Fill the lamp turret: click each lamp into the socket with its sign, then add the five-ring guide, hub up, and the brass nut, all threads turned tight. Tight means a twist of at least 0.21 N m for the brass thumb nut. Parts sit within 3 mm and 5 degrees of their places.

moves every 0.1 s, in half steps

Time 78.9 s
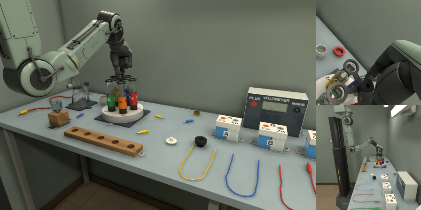C521 R458555486501600503516497599012t520533648i521576649m508554576r487552567e417533387

hold
hold
R500534500
R500520500
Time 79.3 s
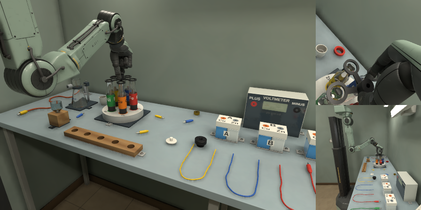C521 R458555486501600502517498599012t520534648i521576649m508554576r487552567e417533387

R500506500
R500492500
R500480500
R500472500
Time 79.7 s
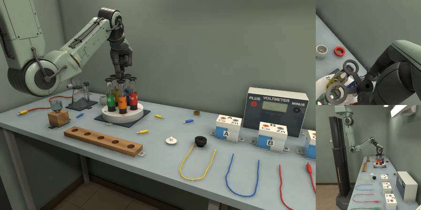C521 R458553486500600501516499599012t519533648i521576649m508554576r487552567e417533388

R500478500
hold
hold
hold
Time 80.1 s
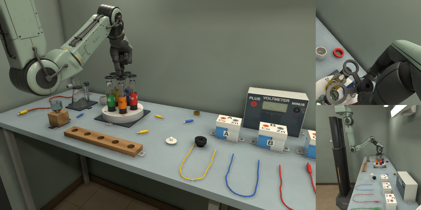C521 R458551486500600501516499599012t519534648i521576650m508554576r487552567e418533389

R499500498497502499500
R499502498496504500500
R498506501
R500512500
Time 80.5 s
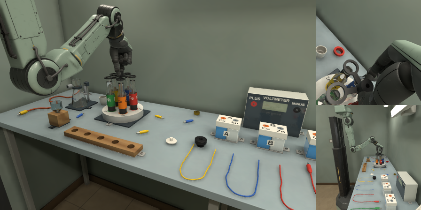C521 R458552486500600499518501598012t519534648i521576650m508554576r487552567e418533390

R500516500
R500520500
R499526498
R499530498
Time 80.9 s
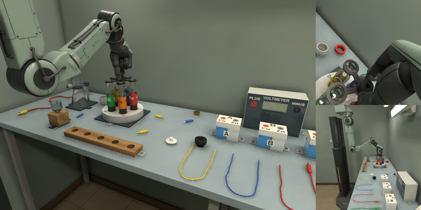C521 R458556486500600499518501598012t519534648i521576650m508554576r487552567e417533388

R500530500
R501526502
R502516499
hold
